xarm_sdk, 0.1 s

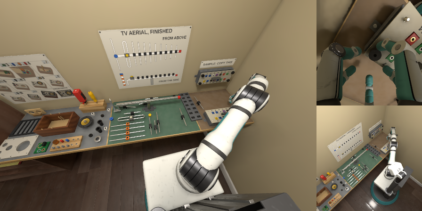R 443 -607 69, 0 0 -100, 33 95 0, 64, tips 0 -39 147, 42 -21 147, 24 32 146, -24 33 147, -38 -12 147. Base. Camera 16 166 758, 63 -14 -77, -23 -97 0
arm.set_servo_cartesian([443.3, -606.7, 69.0, 180.0, 0.1, 161.0])
arm.set_gripper_position(343)
arm.move_thumb(0.0, -39.5, 146.5)
arm.move_index(42.1, -21.1, 147.5)
arm.move_middle(23.5, 32.4, 146.3)
arm.move_ring(-23.7, 32.6, 146.7)
arm.move_little(-38.2, -12.3, 146.5)
base.move(0.0, 0.0, 0.0)

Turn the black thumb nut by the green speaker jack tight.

arm.set_servo_cartesian([454.8, -600.8, 68.9, 179.9, 0.2, 160.8])
arm.set_gripper_position(347)
arm.move_thumb(0.0, -40.2, 146.5)
arm.move_index(44.1, -17.1, 147.5)
arm.move_middle(23.6, 32.6, 146.6)
arm.move_ring(-23.7, 32.7, 146.6)
arm.move_little(-38.3, -12.4, 146.5)
base.move(0.1, -0.1, 0.0)
